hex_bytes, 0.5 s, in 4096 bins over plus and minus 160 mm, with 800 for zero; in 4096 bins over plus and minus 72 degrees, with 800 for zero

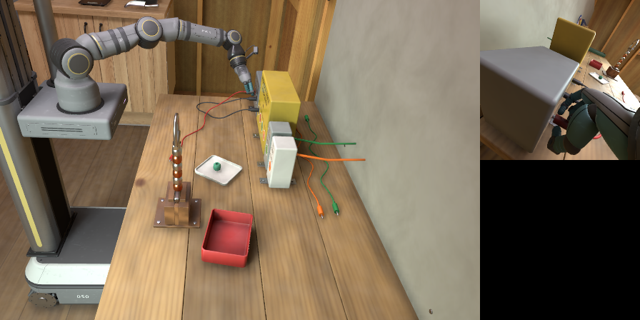R 97 599 1268, 40 92 2, 5 0 -100, 12, tips 10 21 90, 16 53 92, 6 37 54. Base. Camera 644, 5 58 81, 100 -8 0

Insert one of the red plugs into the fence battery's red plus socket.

7F280D7418027FD7FAD4381781E7F87F28118008007FC837800800800
